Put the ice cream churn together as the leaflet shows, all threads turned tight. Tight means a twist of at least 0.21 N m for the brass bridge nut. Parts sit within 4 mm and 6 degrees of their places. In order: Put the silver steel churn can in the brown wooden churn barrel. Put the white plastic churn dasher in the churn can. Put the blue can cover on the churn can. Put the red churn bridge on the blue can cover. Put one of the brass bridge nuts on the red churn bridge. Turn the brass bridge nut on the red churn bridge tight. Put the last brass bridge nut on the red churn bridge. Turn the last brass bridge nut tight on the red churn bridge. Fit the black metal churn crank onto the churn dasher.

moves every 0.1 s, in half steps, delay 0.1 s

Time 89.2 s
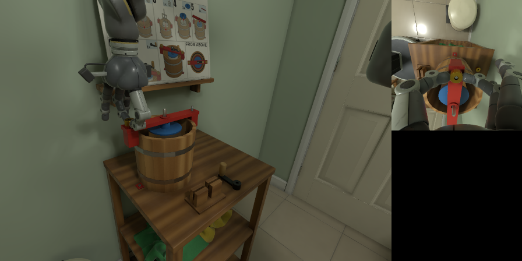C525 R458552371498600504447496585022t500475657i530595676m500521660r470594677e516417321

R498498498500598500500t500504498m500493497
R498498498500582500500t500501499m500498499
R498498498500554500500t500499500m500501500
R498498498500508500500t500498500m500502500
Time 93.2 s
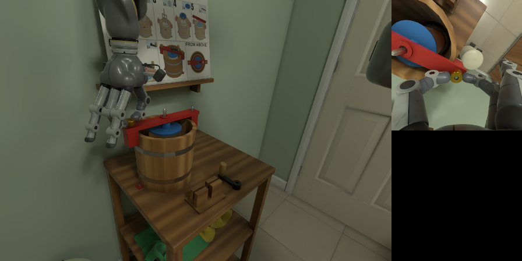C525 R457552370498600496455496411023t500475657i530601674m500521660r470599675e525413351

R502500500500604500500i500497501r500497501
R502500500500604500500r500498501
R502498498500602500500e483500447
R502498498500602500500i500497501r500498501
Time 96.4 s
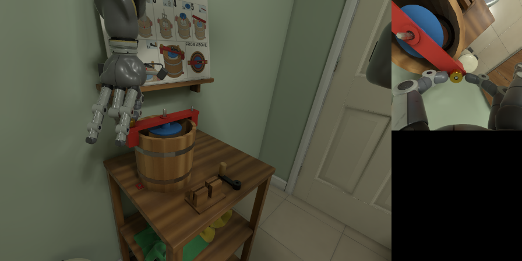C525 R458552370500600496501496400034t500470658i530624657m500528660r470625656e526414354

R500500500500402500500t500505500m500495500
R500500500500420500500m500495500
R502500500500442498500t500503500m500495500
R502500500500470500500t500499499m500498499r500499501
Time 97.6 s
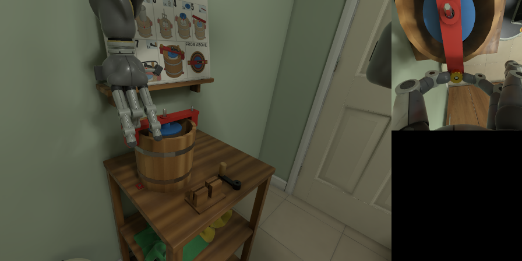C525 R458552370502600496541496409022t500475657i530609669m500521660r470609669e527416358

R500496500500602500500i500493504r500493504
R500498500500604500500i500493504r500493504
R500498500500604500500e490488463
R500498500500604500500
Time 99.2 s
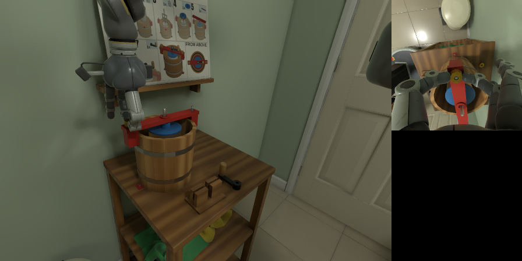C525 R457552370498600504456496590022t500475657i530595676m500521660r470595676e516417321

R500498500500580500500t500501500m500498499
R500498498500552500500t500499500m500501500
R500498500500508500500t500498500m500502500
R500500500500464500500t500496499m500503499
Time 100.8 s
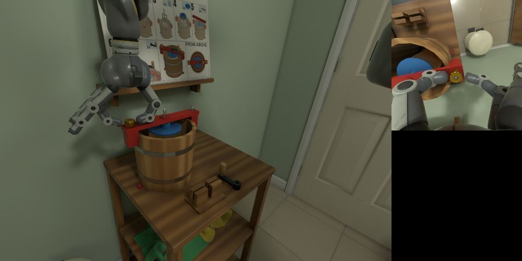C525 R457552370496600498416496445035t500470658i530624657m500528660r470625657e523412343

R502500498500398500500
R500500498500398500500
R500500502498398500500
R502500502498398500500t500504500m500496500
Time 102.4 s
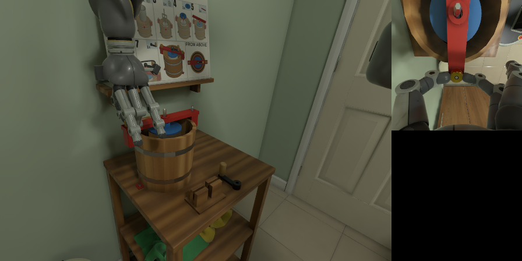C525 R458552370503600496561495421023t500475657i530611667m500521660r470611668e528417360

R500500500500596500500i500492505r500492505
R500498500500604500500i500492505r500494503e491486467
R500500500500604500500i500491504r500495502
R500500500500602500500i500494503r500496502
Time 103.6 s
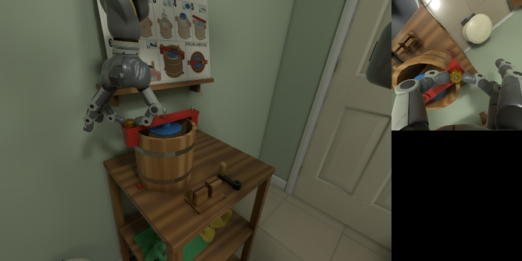C525 R457552370495600500401495511022t500475658i530595676m500521660r470596676e521412336

R500498498500604500500
R500500498502604500500e480520440
R500500498502602500500
R500498498500602500500
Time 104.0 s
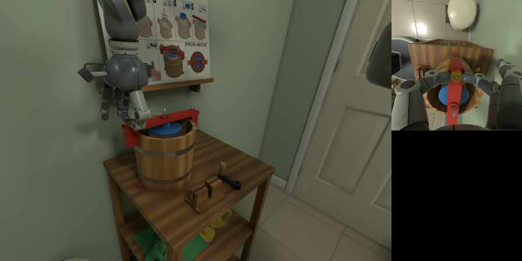C525 R457552371497600504439495579022t500475658i530595676m500521660r470596676e517415325

R500498500500600500500t500503498m500494497r500499501
R500498500500582500500t500501499m500498499r500499500e486528457
R498500498500554500500t500499500m500501500r500500499
R498500498500508500500t500498500m500502500r500501500
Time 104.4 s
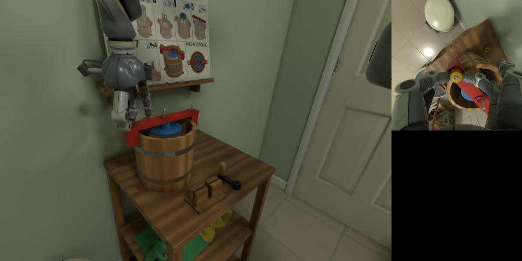C525 R457552370500600504506496600024t500474657i530595676m500522661r470594676e513422313

R502500500500462500500t500496500m500503499r500501500
R502500502500426500500t500495500m500503499
R500500500502404500500t500497500i500514493m500505499r500514493
R500498500500396500500i500520489m500504500r500517491
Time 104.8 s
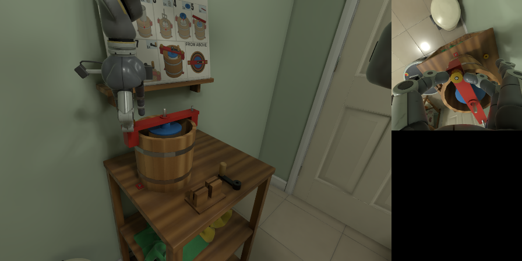C525 R457552370498600504467495594031t500471657i530596676m500525660r470596676e515419317

R502498500500396500500i500519488r500520487
R502500502500398500500i500515489
R500500500500398500500i500511492r500511491e515486549
R500500500500396498500i500507494r500507494
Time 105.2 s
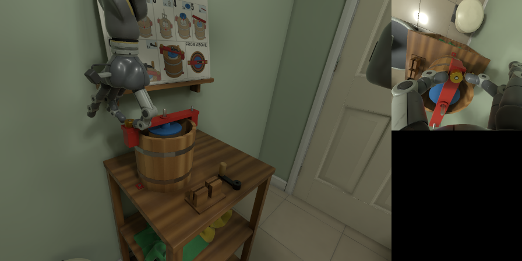C525 R457552370496600502409495542035t500470657i530619662m500528660r470618662e519414329

R500500500500396498500r500505496
R500500502498398500500i500502498
R500500500498398500500
R502500500500396500500
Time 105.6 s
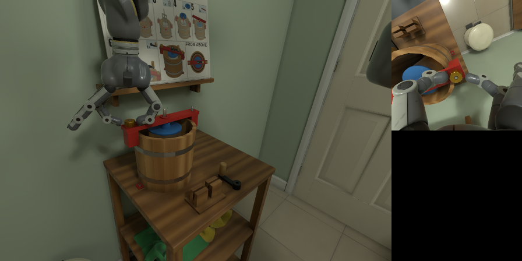C525 R457552370496600499407496464035t500470657i530624657m500528660r470625657e522412340

R502500500500396500500e512504539
R500500500500398500500
R500500500500398500500
R500500500498398500500
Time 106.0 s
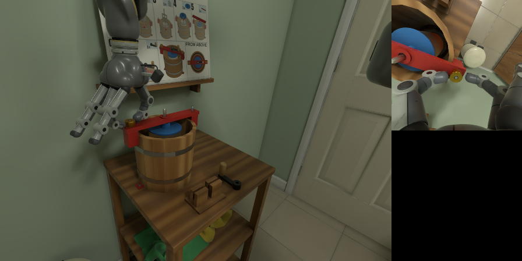C525 R457552370499600496471496404035t500470657i530624657m500528660r470625657e526413352

R500500500498398500500t500504500m500496500
R502500502500398500500t500512500m500488500
R502500500500400500500e504510520
R500500500500418500500t500509500m500494500
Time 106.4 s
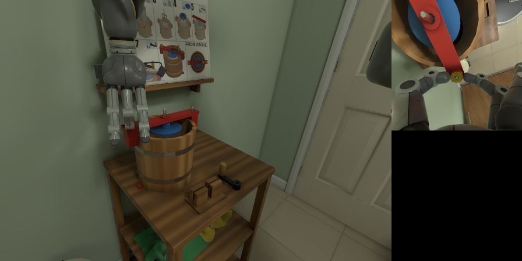C525 R458552370501600496539495408023t500476658i530624657m500522660r470625657e527415358

R500500498500442500500t500497499i500499501m500498498
R500502498500470500500t500499498i500495505m500494496r500496503
Rt500501497i500493506m500491495r500492507
R500500500i500493506r500493506
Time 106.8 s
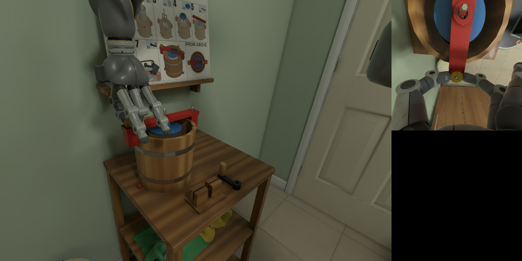C525 R458552370503600497570495429023t500475658i530622659m500522660r470622660e528417360

Rt500505498i500492506m500491497r500492506
R500498502500504500500t500506498i500492506m500489496r500492506
R500498500500520500500t500510496i500492506m500483492r500494504
R500500500500538500500t500511495i500492505m500481490r500493505
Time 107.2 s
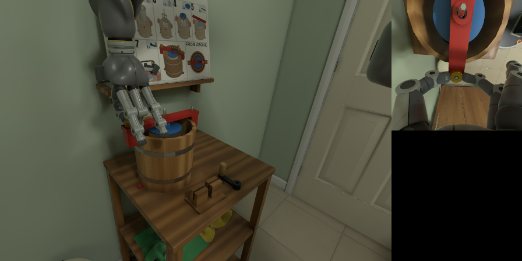C525 R458552370503600497568496427022t500476657i530612667m500521660r470612667e528417360

R498500500500560500500t500512494i500493504m500480489r500494504
R500498500500578500500i500495503m500480490r500495503
R500498500500586500500i500494503r500498501
R500498500500586500500i500494503r500498501
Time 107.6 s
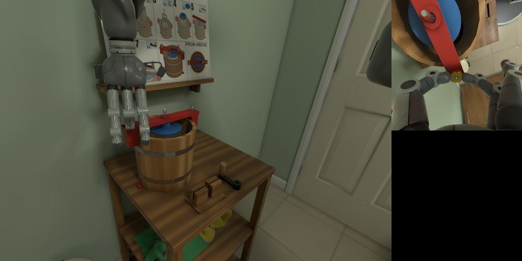C525 R457552370500600495516495401021t500476657i530603672m500520660r470605672e527415356

R500498500500586500500r500497502
R500498500500586500500i500495502
R500498500500586500500e488492463
R500498500500586500500i500496502r500500499
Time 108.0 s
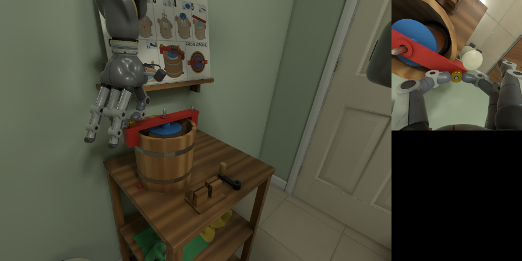C525 R457552370498600496458495409021t500476657i530597675m500520660r470603673e526413352

R500498500500586500500
R500498500500582500500r500499500
R500498500500560500500r500495502
R500498500500540500500
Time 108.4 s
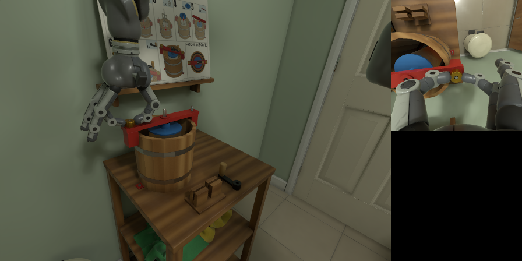C525 R457552370496600498413495451020t500476657i530595677m500520660r470602673e523412344

R500498500500540500500m500480489r500495502
R500498500500548498500
R500498500500552498500
R500498500500552500500
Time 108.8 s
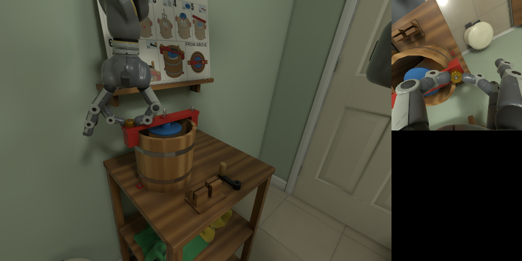C525 R457552370496600499401496484020t500476657i530595677m500520660r470596675e522412340

R500498500500552500500
R500498498500554500500
R500498498502554500500e488506463
R500498498502552500500
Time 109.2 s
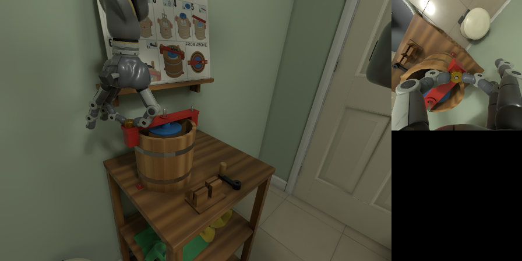C525 R457552370496600501405496530020t500476657i530595677m500520660r470596675e519413332

R500498498500552500500
R500498500500554500500
R500498500500554500500
R500498498500552500500
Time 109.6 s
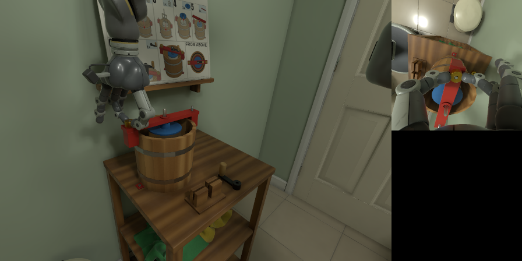C525 R457552370496600503422496562020t500476657i530595677m500520660r470596675e518414328

R500498498500552500500
R500498500500554500500
R498498498500554500500e489516465
R498498498500554500500
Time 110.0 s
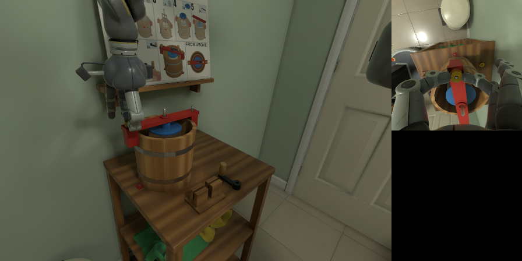C525 R458552371498600503453496588021t500476657i530595677m500520660r470596675e516416322

R498498498502554500500
R498498500502552500500
R500498500500542500500
R498498500500532500500
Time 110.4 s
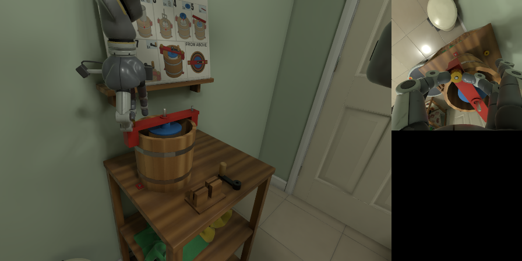C525 R458552370499600505490495599021t500476657i530595677m500520660r470596675e514420316

R498498500500518500500
hold
hold
Rt500506497m500489495
Rt500501500m500499500
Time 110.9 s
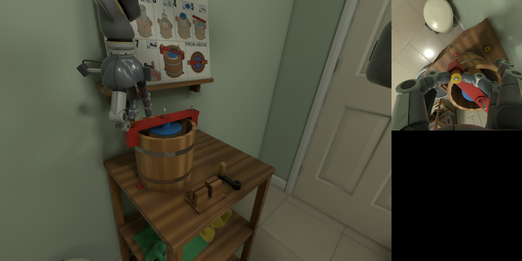C525 R457552370500600504501496600021t500476657i530595677m500520660r470596675e513421314

Rt500498500m500501500
Rt500497500m500502500
Rt500496500m500503499
R502500500t500494501i500509496m500506499r500508496
Rt500496500i500517491r500516491
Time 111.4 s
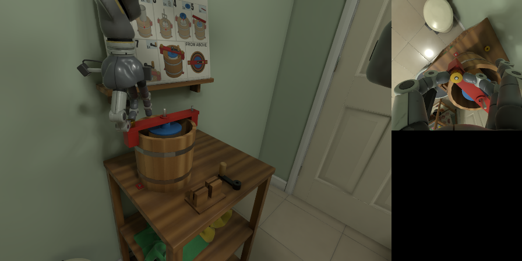C525 R457552370500600505501495600027t500473658i530595677m500524661r470596675e514421314

Rt500498500i500517490m500503500r500517490
Ri500514491r500515490
Ri500512491r500512491
R500500500500490500500i500510491r500510493
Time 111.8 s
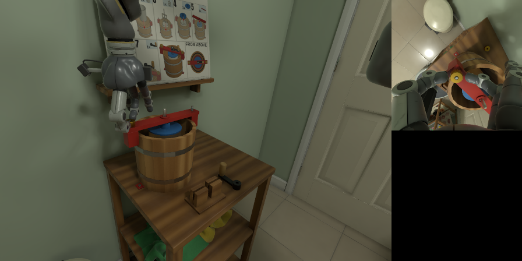C525 R457552370500600505501495600035t500469658i530613666m500528660r470614665e514421314

R502500500500468500500i500507494r500507495
R502500500500442498500i500505496
R500498500500418498500r500501499
R500498500500416500500
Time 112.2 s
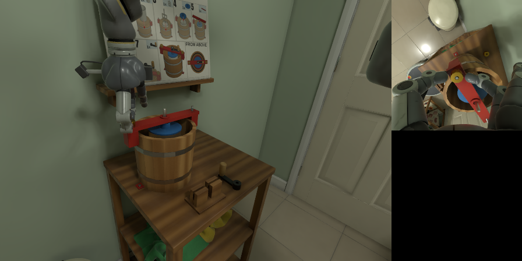C525 R458552370499600505477495597035t500469658i530624657m500528660r470625657e514419317

R502500500500432500500
R500500500498458500500t500509500m500492500
R500498500498482500500t500512500m500488500
Rt500511500m500488500
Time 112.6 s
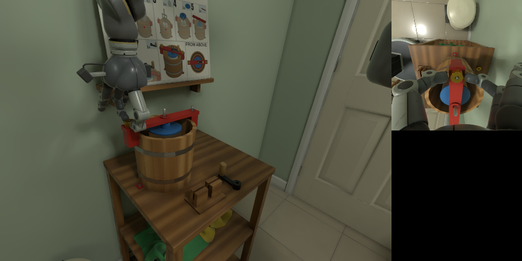C525 R457552370497600503431496572028t500473658i530624658m500524660r470622659e517415325

Rt500497499m500499499
R500500502t500501497i500499501m500492495r500500499
Rt500506494i500495504m500484490r500497503
Rt500511494i500492507m500480489r500494505
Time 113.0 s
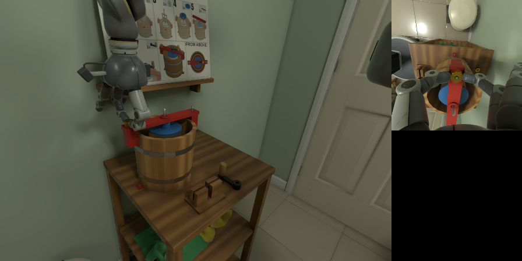C525 R457552370497600503430496572024t500474658i530624658m500522661r470622660e517415325

Rt500510495i500492506m500482490r500493505
Rt500512495i500492506m500480490r500492506
Ri500492506r500492505
Ri500492505r500492505
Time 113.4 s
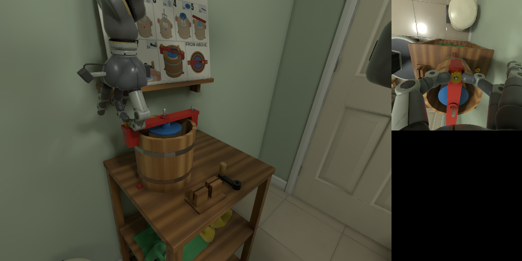C525 R457552370497600503431496572021t500476657i530614666m500520659r470613667e517415325

Ri500493504r500494504
Rr500493504
R502498500500506500500i500494503r500495503
R502498500500518500500i500493504e496506482
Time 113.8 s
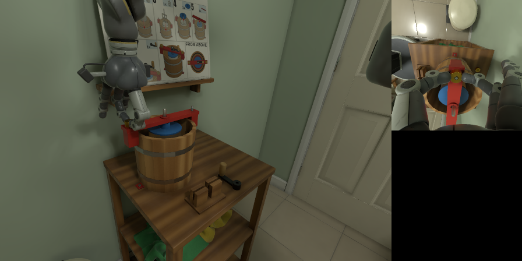C525 R457552370497600503431496572021t500476657i530605671m500520660r470604672e517415325

R500498500500530500500i500493503r500498501
R500498500500542500500
R502498500500550500500i500496501
R504500502502552500500i500497501r500498500
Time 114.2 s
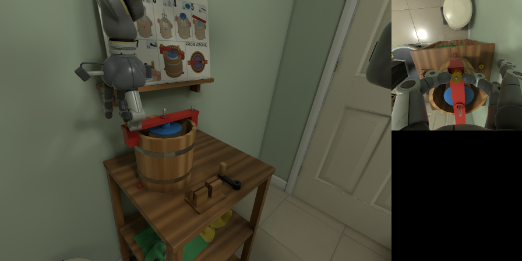C525 R457552370498600503447496585021t500476657i530597675m500520660r470600674e516417321

R506500501502552500500
R506500501500552500500r500497501
R504500502500548502500r500496502
R502500500500536502500
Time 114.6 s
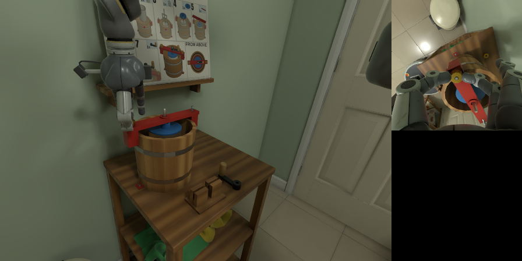C525 R457552370500600504483496598021t500476657i530595676m500520660r470598675e514420316

R504500500500524500500
hold
hold
R502498500500500500500
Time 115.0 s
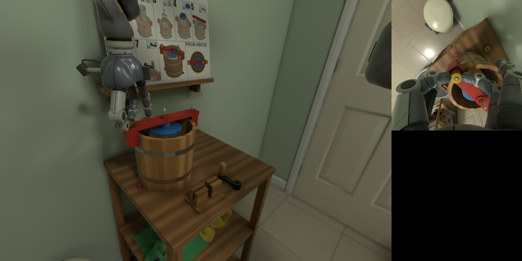C525 R457552370500600504502496600020t500476657i530595676m500520660r470594677e514421314

hold
hold
hold
R502500500500500500500
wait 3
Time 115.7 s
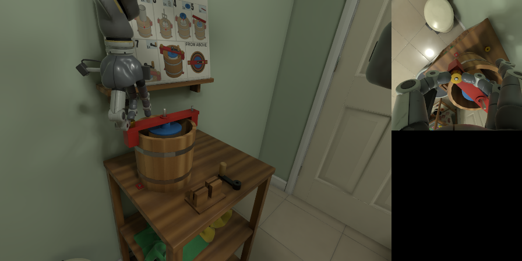C525 R457552370500600504501496600020t500476657i530595676m500520660r470594677e513422315

R500500500500500500500
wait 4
Rt500506497m500488494
Rt500501500m500498500
Rt500499500m500501500
Rt500497500m500502500
R502500500t500496500m500503499
Rt500494500i500507497m500506499r500507497
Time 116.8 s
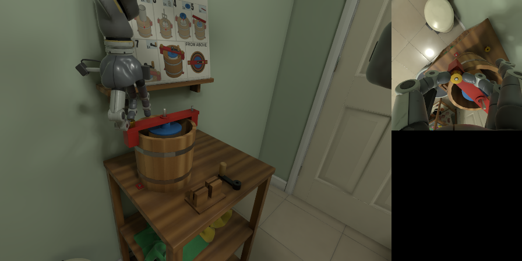C525 R457552370500600504501496600025t500474658i530595676m500522661r470594677e513422315

Rt500496500i500518490m500506499r500517491
Rt500498500i500520489m500504500r500519489
Ri500519487m500501500r500516489
Ri500513490r500513490
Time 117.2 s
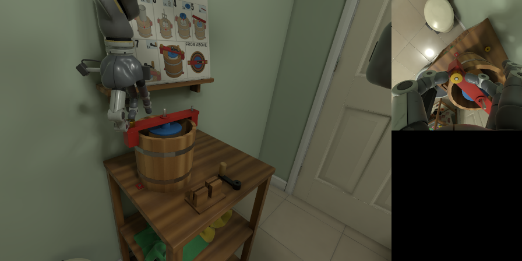C525 R457552370500600504501496600034t500470657i530610668m500528660r470609669e513422315

Ri500508493r500510492
Ri500505496r500507494
hold
hold
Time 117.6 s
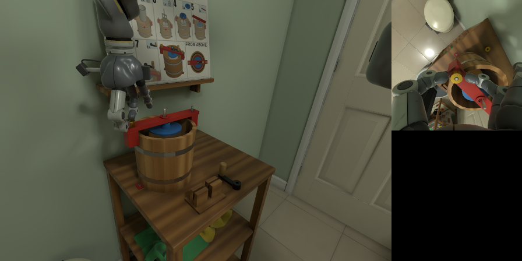C525 R457552370500600504501496600035t500470657i530623658m500528660r470623659e513422315

Rt500501500m500498499
Rt500503499i500495504m500495498r500496504
R502500500500496500500m500496499
R504500500502488500500t500501500i500498502m500500501r500498502
R506500499502474500500t500497501i500503498m500504501r500502498
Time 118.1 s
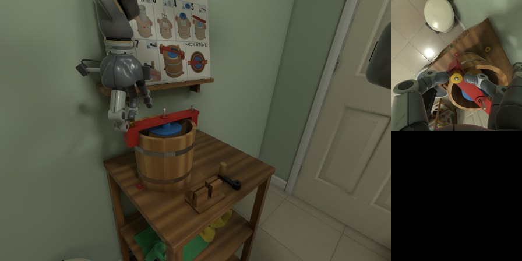C525 R457552370500600504499496600029t500472657i530621660m500524659r470622660e514421315

R504500500500458500500t500496501i500504497m500506501r500504497
R500500500500444500500
R500500500500428500500
R502500500500418500500
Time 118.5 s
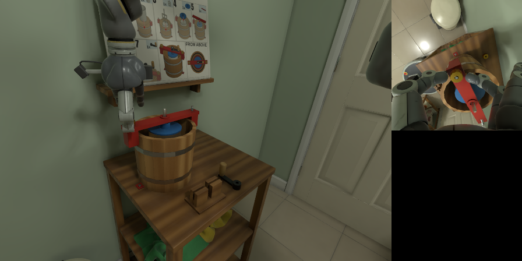C525 R457552370499600505469495595037t500469658i530624657m500529660r470625657e515418318

R502498500498418500500r500501499
R500500500498424500500
R498498500500432500500
R500498498500446500500r500502498e508492521
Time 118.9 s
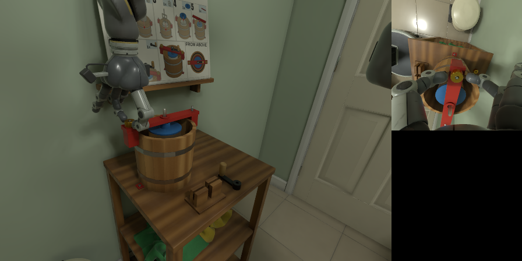C525 R457552370496600503420496559039t500468658i530625657m500530660r470623658e518414328

R502494500500464500500
R502484500500480500500
R500468500500492500500
R508458495502498502500
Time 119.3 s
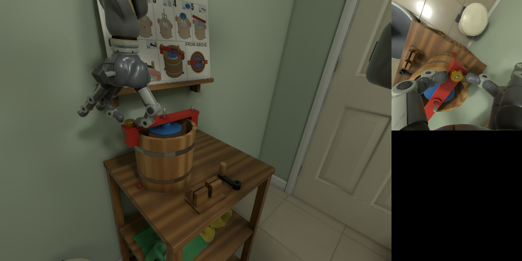C525 R457550370496600502405495532039t500468658i530625657m500530660r470623659e520412331

R518458482507498505500
R528462473511502509500
R535466470513512511500
R536472476509526509500
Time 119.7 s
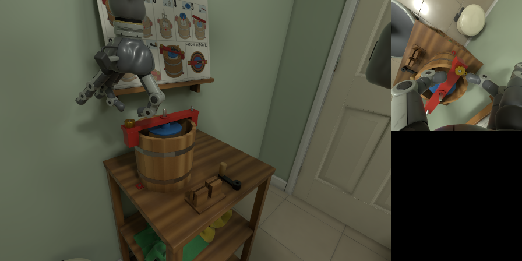C525 R461541367491599507405490531039t500468658i530625657m500530660r470623659e526402326

R533478489503540508500
R526484501499554506500
R525488510492570505500
R524490516486580503500
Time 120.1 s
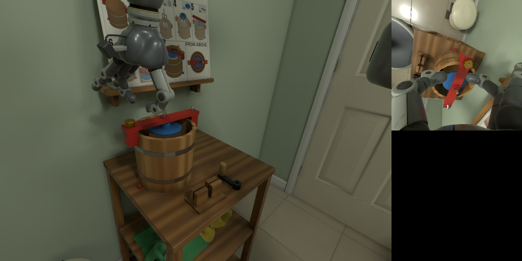C525 R468536364488598513419482556039t500468658i530625657m500530660r470623659e531395317

R524492524484584502500e488514483
R521494530486580499500
R517494531485570495500
R513496531485558493500
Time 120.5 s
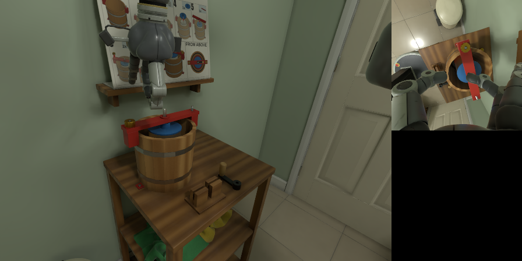C525 R473534369493599509469490594039t500468658i530625657m500530660r470623659e529397313

R507500533487546493500
R503500526491530493500
R501500512496512496500
hold
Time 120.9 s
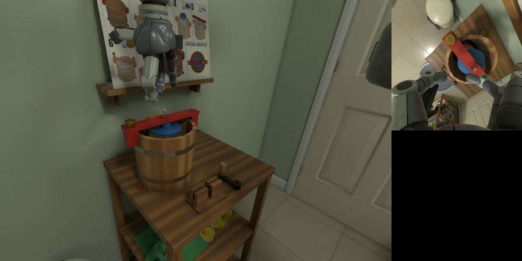C525 R475534376500600500505500600039t500468658i530625657m500530660r470623659e525403317

hold
hold
Rt500503502i500496503m500499502r500499501
Rt500520509i500481514m500495512r500485512
